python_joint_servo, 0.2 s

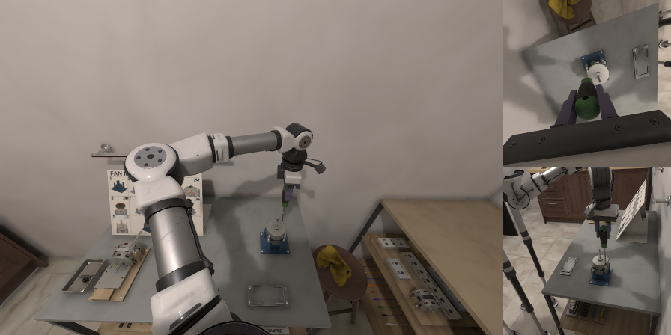R joints -23 110 87 105 70 88 -153, 652 -247 275, 0 1 -100, -95 31 0, 32. Torso joints 659. Base. Camera 255 -21 707, 79 -19 -58, -23 -97 0
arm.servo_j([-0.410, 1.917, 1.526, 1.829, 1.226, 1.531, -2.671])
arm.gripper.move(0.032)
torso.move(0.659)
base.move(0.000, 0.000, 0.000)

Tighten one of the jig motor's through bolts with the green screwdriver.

arm.servo_j([-0.411, 1.917, 1.525, 1.830, 1.227, 1.531, -2.669])
arm.gripper.move(0.022)
